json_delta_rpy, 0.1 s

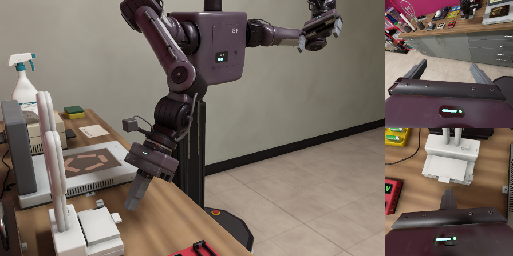R 487 -678 41, 3 -59 -80, -100 -4 -1, 0. L 470 58 327, 34 -79 -50, -90 -11 -43, 110. Camera 1014 -990 415, -70 64 -33, 68 74 0

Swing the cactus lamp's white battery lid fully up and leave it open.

{"right": {"position": {"x": 5.4, "y": -4.7, "z": -5.0}, "rotation": {"roll": -1.2, "pitch": -0.1, "yaw": 2.0}}, "left": {"position": {"x": 0.4, "y": -0.3, "z": -0.1}}}
